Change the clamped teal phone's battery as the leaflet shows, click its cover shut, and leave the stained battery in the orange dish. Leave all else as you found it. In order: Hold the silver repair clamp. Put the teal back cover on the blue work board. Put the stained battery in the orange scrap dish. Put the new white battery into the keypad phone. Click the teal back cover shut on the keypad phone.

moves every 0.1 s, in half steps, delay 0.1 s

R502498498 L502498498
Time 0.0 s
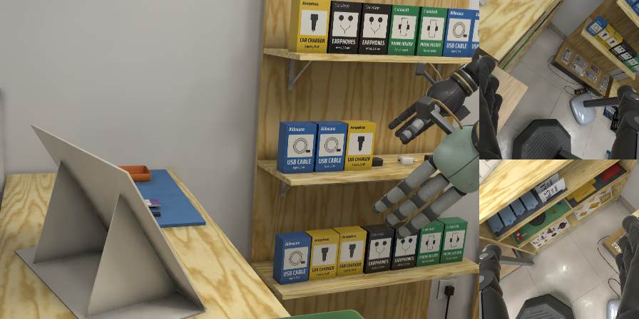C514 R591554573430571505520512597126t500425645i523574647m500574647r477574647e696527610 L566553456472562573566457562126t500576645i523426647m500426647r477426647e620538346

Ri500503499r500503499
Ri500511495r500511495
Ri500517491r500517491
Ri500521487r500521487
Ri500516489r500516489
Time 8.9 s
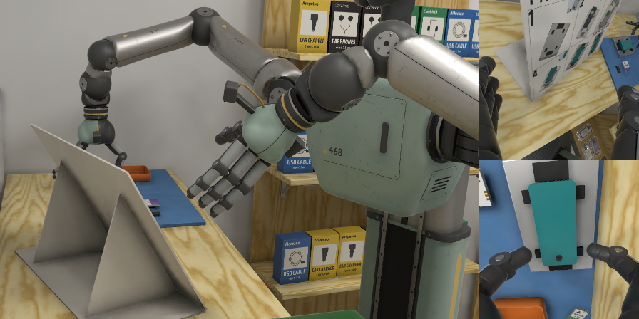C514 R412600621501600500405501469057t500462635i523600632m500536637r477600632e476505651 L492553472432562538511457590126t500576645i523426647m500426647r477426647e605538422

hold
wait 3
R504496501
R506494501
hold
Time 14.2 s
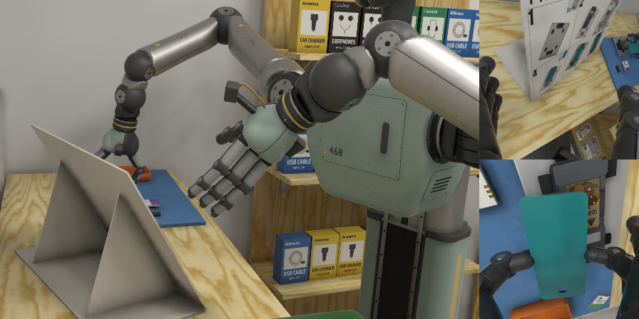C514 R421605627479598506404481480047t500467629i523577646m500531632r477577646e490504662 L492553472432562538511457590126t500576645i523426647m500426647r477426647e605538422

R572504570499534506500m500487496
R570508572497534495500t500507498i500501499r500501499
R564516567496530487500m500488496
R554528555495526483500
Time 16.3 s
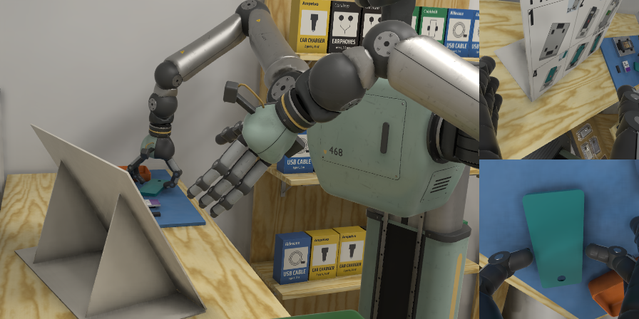C514 R444612651489599511403487519054t500464632i523580644m500535636r477578645e507498667 L492553472432562538511457590126t500576645i523426647m500426647r477426647e605538422

Rt500500501i500515491r500514492
Ri500518489r500514492
Rt500499502i500513491r500513491
R502498498500500502500t500501499i500510492m500499498r500513491
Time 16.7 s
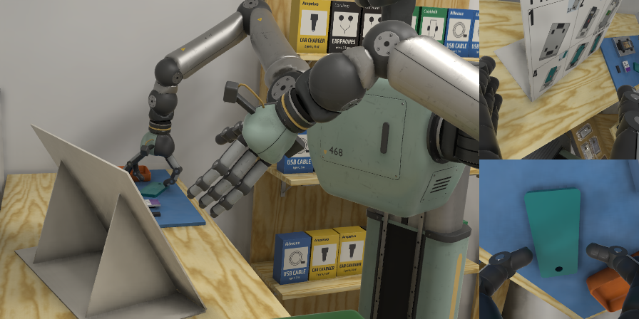C514 R444611651489599511403487519055t500463634i523593637m500536637r477590638e508497667 L492553472432562538511457590126t500576645i523426647m500426647r477426647e605538422

R494494487501496506500t500505495m500495494
R484490475502490511500t500509495m500492495
R468486459504482515500t500508496m500496496
R458482445504476515500m500497499
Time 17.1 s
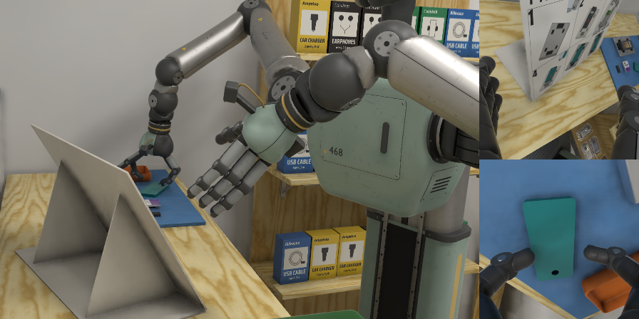C514 R442610648485598511403483516046t500467631i523602629m500531632r477601630e508497667 L492553472432562538511457590126t500576645i523426647m500426647r477426647e605538422

R450480433504472513500t500498499m500496499
R444480430503470509500t500498500m500496500
R442480428502470502500t500501501
R444480432499470492500t500505500i500499501m500498499r500501499e433520475
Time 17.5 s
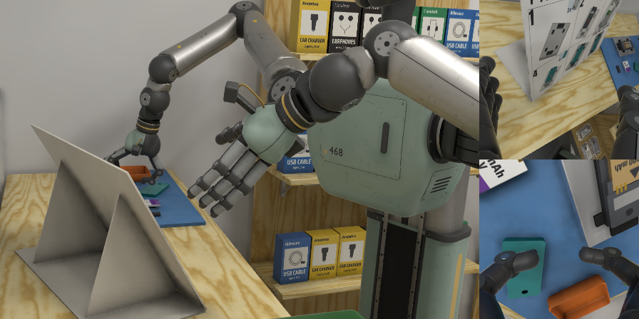C514 R430606635474596510403474495039t500470628i523603629m500527631r477601631e501500666 L492553472432562538511457590126t500576645i523426647m500426647r477426647e605538422

R450482444499474484500t500502500i500500501m500499500
R459484453497480477500t500501500r500502498
R467488462496484475500
R474490470494486475500
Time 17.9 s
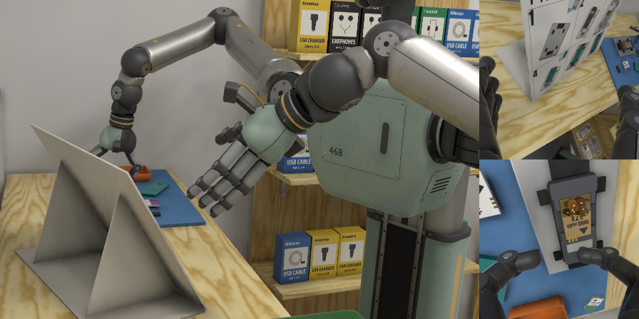C514 R419602622484599505404485477035t500473629i523603629m500525630r477600631e486505660 L492553472432562538511457590126t500576645i523426647m500426647r477426647e605538422

R481492479495490481500i500501499r500503497e454504460
R490492486496494487500e469492465
R497494491497498493500e483492477
Re493498491
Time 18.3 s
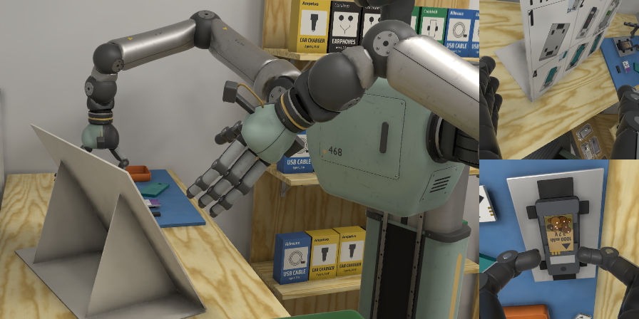C514 R414601616499600501405499469035t500473629i523601630m500525631r477601631e476506652 L492553472432562538511457590126t500576645i523426647m500426647r477426647e605538422

hold
hold
R502514500
R504532501502498500500
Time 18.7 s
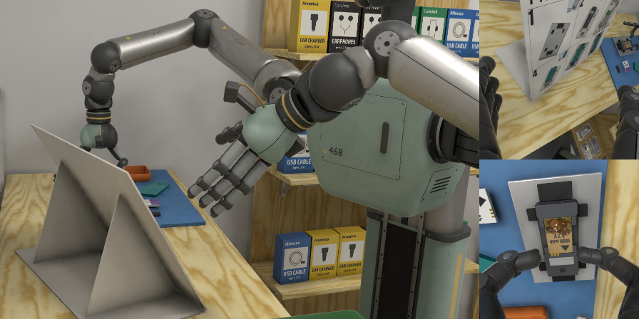C514 R414601616500600500405500469035t500473629i523601630m500525631r477601631e476506651 L492553472432562538511457590126t500576645i523426647m500426647r477426647e605538422

R504538501
R504532501
R504526501
R504520501
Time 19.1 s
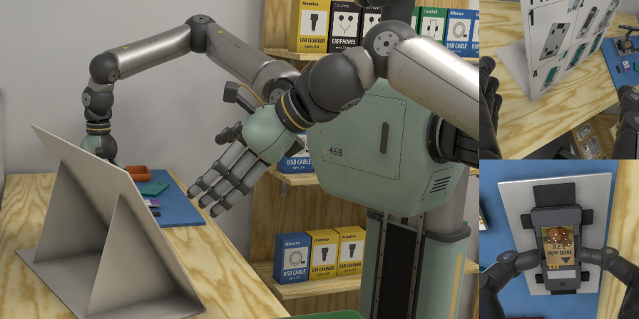C514 R414608616500600501405500468035t500473629i523601630m500525631r477601631e474510652 L492553472432562538511457590126t500576645i523426647m500426647r477426647e605538422

R504510501
hold
Rm500501500
hold
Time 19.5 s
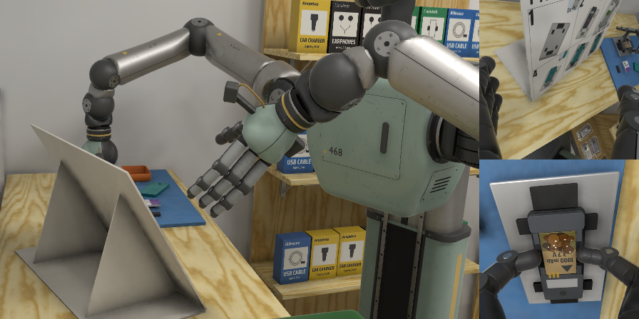C514 R414611616500600501405500468035t500473629i523601630m500525630r477601631e473511652 L492553472432562538511457590126t500576645i523426647m500426647r477426647e605538422

Rt500502500m500499500r500502498
Rt500505500m500496501
hold
Rt500504500m500496501
Rt500499499i500501499m500498499
Rt500501499i500499501m500495498r500501499
Ri500497502r500499501
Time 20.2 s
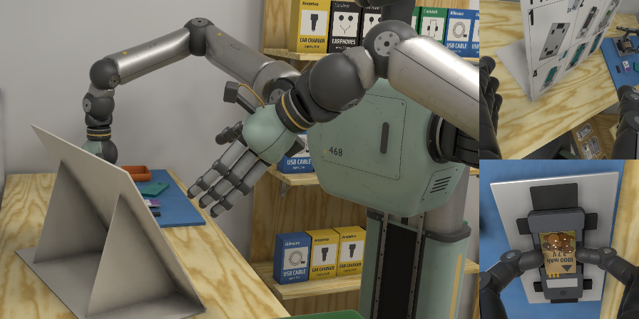C514 R414611616500600501405500468030t500475629i523601631m500523630r477600632e473511652 L492553472432562538511457590126t500576645i523426647m500426647r477426647e605538422

Rt500503499i500497503m500495498r500498502
Ri500497502
R504494501i500495504r500498501
R502490500m500495499r500498501
R502486500i500496503r500499501
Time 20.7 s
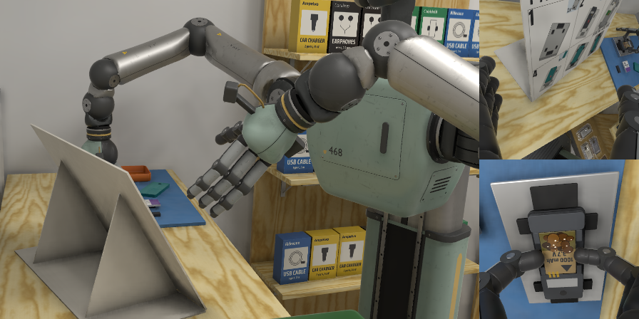C514 R414611616500600501405500468028t500476628i523596635m500522630r477596634e473511652 L492553472432562538511457590126t500576645i523426647m500426647r477426647e605538422

R504480501t500503499m500495499r500495503
R504474501t500504499i500498501m500494498
R504474501t500505498i500497502m500493497r500496503
R502482500t500506498i500495503m500492497r500494504
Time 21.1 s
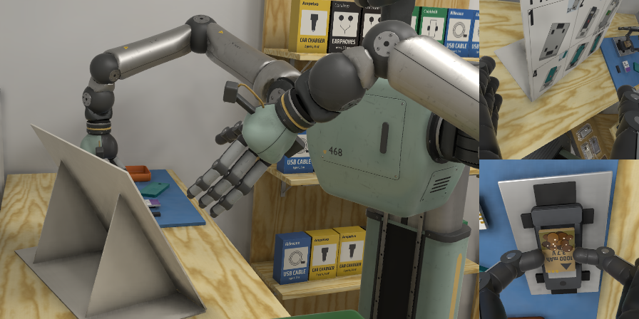C514 R414607616500600501405500468027t500476629i523592637m500521630r477591638e474510652 L492553472432562538511457590126t500576645i523426647m500426647r477426647e605538422

Ri500494504m500491496r500493504
Rt500507497i500494504m500490496r500495503
Ri500494503m500489495r500495503
R504496503500500502500r500494503
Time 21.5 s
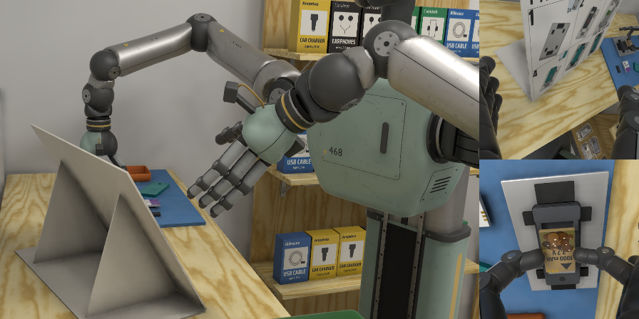C514 R414606616500600501405500468027t500476629i523586642m500521630r477586641e475509652 L492553472432562538511457590126t500576645i523426647m500426647r477426647e605538422

R506494515501502508500
R507492532503506517500i500496502
R508488552506508525500i500496502r500497501
R507486570509510532500
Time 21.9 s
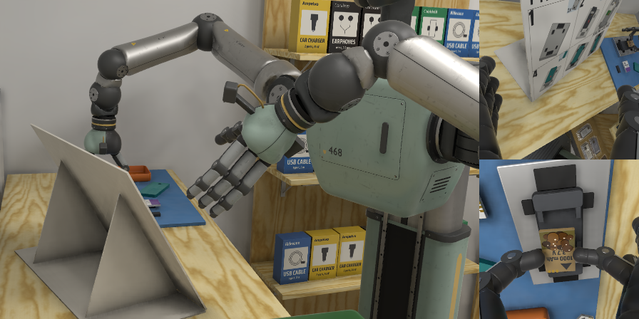C514 R414605621491600502405492471027t500476629i523581644m500521630r477580644e478508655 L492553472432562538511457590126t500576645i523426647m500426647r477426647e605538422

R509488586509514530500
R509490599506518525500
R508494606503518517500
R508496606505518507500
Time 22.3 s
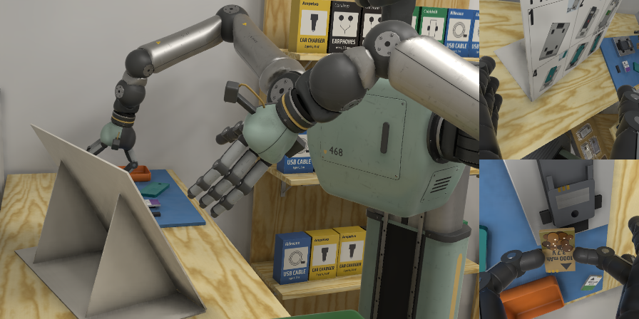C514 R415603638473596509405476479027t500476629i523579645m500521630r477578645e494502663 L492553472432562538511457590126t500576645i523426647m500426647r477426647e605538422

R505496608506520501500e520484501
R504496606509520497500
R506496606513520494500
R506496602517520493500
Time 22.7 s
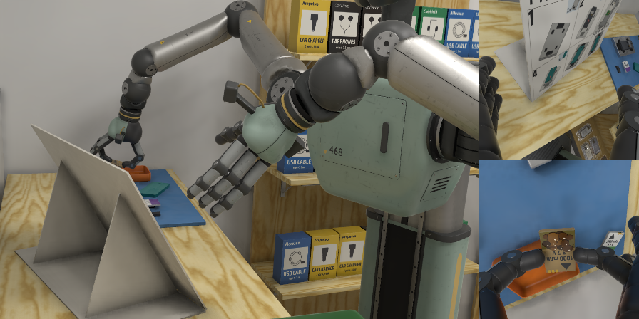C514 R416602665474595519403475494027t500476629i523579645m500521630r477578645e499499665 L492553472432562538511457590126t500576645i523426647m500426647r477426647e605538422

R505496582517518493500
R503496555513512494500
R504496529509506497500
hold
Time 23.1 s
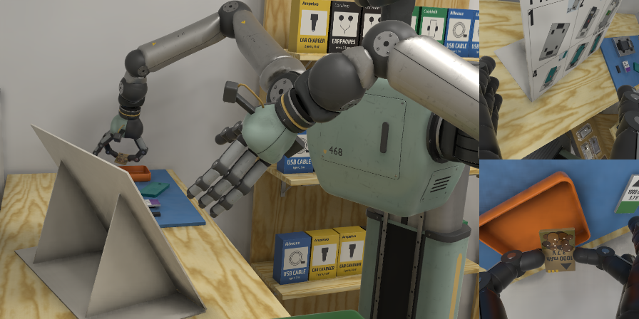C514 R417602681482593531402480502027t500476629i523579645m500521630r477578645e496499663 L492553472432562538511457590126t500576645i523426647m500426647r477426647e605538422

hold
hold
R503512492
R506528489
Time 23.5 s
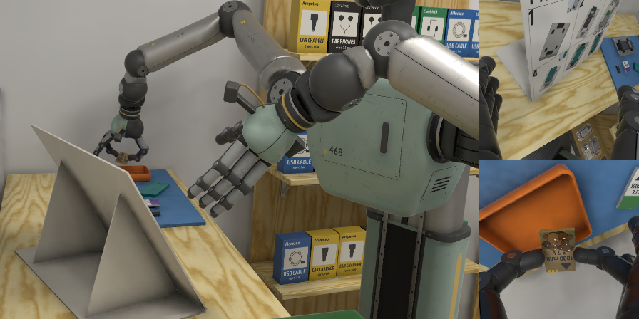C514 R417602681482593532402480502027t500476629i523579645m500521630r477578645e495499662 L492553472432562538511457590126t500576645i523426647m500426647r477426647e605538422

R506536491
R503536496
R502530498
R504520501
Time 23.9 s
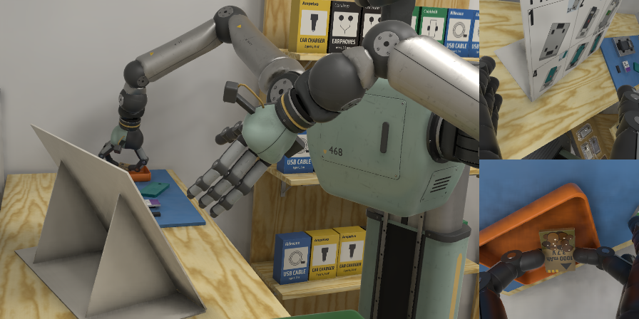C514 R417610679482593532402480502027t500476629i523579645m500521630r477578645e493503663 L492553472432562538511457590126t500576645i523426647m500426647r477426647e605538422

R504510499
hold
hold
hold
